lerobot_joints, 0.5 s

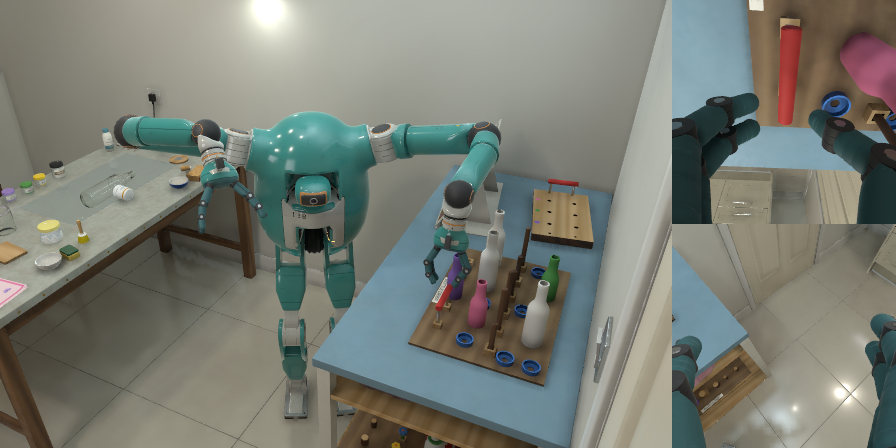R joints 115 88 -74 119 -95 60 -46, 532 -200 349, 72 27 -64, 35 -94 0, 126, tips 0 -75 146, 12 74 147, -12 74 147. L joints 103 82 -89 95 -76 70 93, 530 331 137, 17 -11 -98, 50 86 0, 38, tips 0 28 145, 12 -27 147, -12 -27 147. Torso joints 465. Base. Camera 1723 -23 1037, -86 5 -51, 7 100 -1
{"right_j1.pos": 115.3, "right_j2.pos": 88.4, "right_j3.pos": -73.9, "right_j4.pos": 119.0, "right_j5.pos": -94.9, "right_j6.pos": 59.7, "right_j7.pos": -45.5, "right_grip.pos": 100, "right_thumb_x.pos": 0.0, "right_thumb_y.pos": -75.0, "right_thumb_z.pos": 145.6, "right_index_x.pos": 11.5, "right_index_y.pos": 73.7, "right_index_z.pos": 146.7, "right_middle_x.pos": -11.5, "right_middle_y.pos": 73.7, "right_middle_z.pos": 146.7, "left_j1.pos": 102.8, "left_j2.pos": 82.4, "left_j3.pos": -89.2, "left_j4.pos": 95.2, "left_j5.pos": -75.9, "left_j6.pos": 70.3, "left_j7.pos": 92.7, "left_grip.pos": 30, "left_thumb_x.pos": 0.0, "left_thumb_y.pos": 28.1, "left_thumb_z.pos": 145.4, "left_index_x.pos": 11.5, "left_index_y.pos": -27.1, "left_index_z.pos": 146.6, "left_middle_x.pos": -11.5, "left_middle_y.pos": -26.7, "left_middle_z.pos": 146.9, "t1.pos": 465.4, "forward.pos": 0.0, "left.pos": 0.0, "turn_left.pos": 0.0}

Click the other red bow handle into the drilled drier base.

{"right_j1.pos": 115.2, "right_j2.pos": 88.4, "right_j3.pos": -73.9, "right_j4.pos": 119.0, "right_j5.pos": -94.9, "right_j6.pos": 59.7, "right_j7.pos": -45.6, "right_grip.pos": 100, "right_thumb_x.pos": 0.0, "right_thumb_y.pos": -74.9, "right_thumb_z.pos": 145.6, "right_index_x.pos": 11.5, "right_index_y.pos": 73.6, "right_index_z.pos": 146.8, "right_middle_x.pos": -11.5, "right_middle_y.pos": 73.6, "right_middle_z.pos": 146.8, "left_j1.pos": 100.1, "left_j2.pos": 82.2, "left_j3.pos": -89.7, "left_j4.pos": 95.9, "left_j5.pos": -77.4, "left_j6.pos": 67.3, "left_j7.pos": 93.1, "left_grip.pos": 30, "left_thumb_x.pos": 0.0, "left_thumb_y.pos": 27.7, "left_thumb_z.pos": 145.3, "left_index_x.pos": 11.5, "left_index_y.pos": -26.4, "left_index_z.pos": 146.8, "left_middle_x.pos": -11.5, "left_middle_y.pos": -26.8, "left_middle_z.pos": 146.7, "t1.pos": 465.4, "forward.pos": -0.1, "left.pos": 0.0, "turn_left.pos": 0.0}
